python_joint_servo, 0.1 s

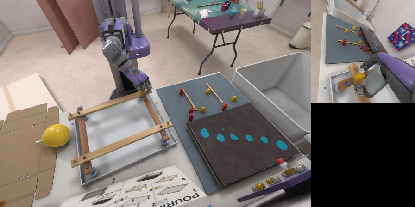R joints 8 102 28 30 -79 -53, 610 21 118, 0 2 -100, 71 71 1, 48, tips 15 16 122, 24 79 123, 7 79 123, -8 31 78, -18 32 70. Torso joints 513. Base. Camera 1147 -75 639, -62 19 -76, 32 95 -3
arm.servo_j([0.146, 1.779, 0.028, 0.529, -1.386, -0.919])
arm.gripper.move(0.048)
arm.move_thumb(0.015, 0.016, 0.122)
arm.move_index(0.024, 0.079, 0.123)
arm.move_middle(0.007, 0.079, 0.123)
arm.move_ring(-0.008, 0.031, 0.078)
arm.move_little(-0.018, 0.032, 0.070)
torso.move(0.513)
base.move(0.000, 0.000, 0.000)

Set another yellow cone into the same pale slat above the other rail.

arm.servo_j([0.124, 1.817, 0.032, 0.510, -1.400, -0.866])
arm.move_thumb(0.015, 0.015, 0.122)
arm.move_ring(-0.008, 0.031, 0.077)
